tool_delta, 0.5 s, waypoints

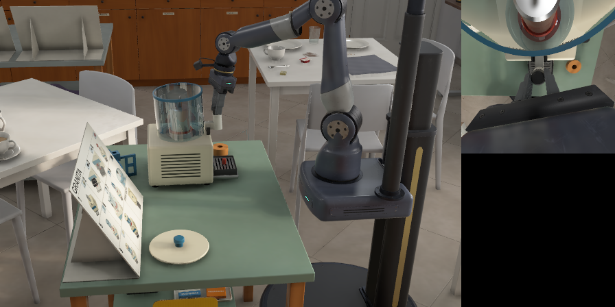R -37 717 1864, -17 98 -6, -38 -1 93, 26. Base. Camera 951, 1 43 90, 100 -1 0

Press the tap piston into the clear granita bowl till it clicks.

R497500507500501501474 B500500500
